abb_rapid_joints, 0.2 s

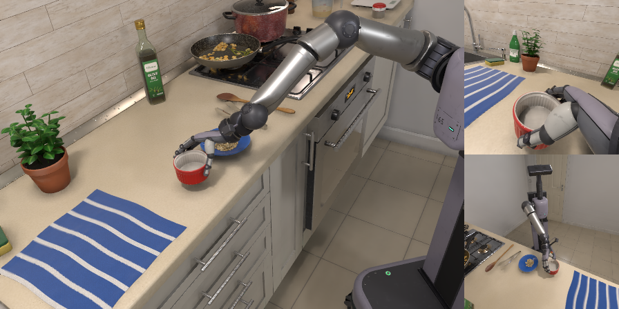R joints 118 7 19 69 65 23 -23, 736 -109 67, 53 38 -75, 67 -74 10, 81, tips 12 -4 104, 18 94 101, 3 90 106, -11 87 103. Torso joints 754. Camera 743 708 695, -11 -79 -60, -98 19 -8
MoveAbsJ [118.3,6.5,18.9,69.0,64.7,23.4,-22.6], vmax, fine, tool0;
g_MoveTo 80.6;
Set_thumb [12.2,-4.0,104.1];
Set_index [17.9,94.1,100.9];
Set_middle [3.1,89.7,106.1];
Set_ring [-10.6,86.6,103.4];
Set_torso [754.2];

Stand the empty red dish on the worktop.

MoveAbsJ [111.9,5.7,21.2,64.5,56.6,24.6,-13.3], vmax, fine, tool0;
g_MoveTo 68.3;
Set_thumb [10.7,12.9,105.0];
Set_index [15.8,80.5,104.9];
Set_middle [4.8,72.7,106.9];
Set_ring [-9.3,79.2,104.5];
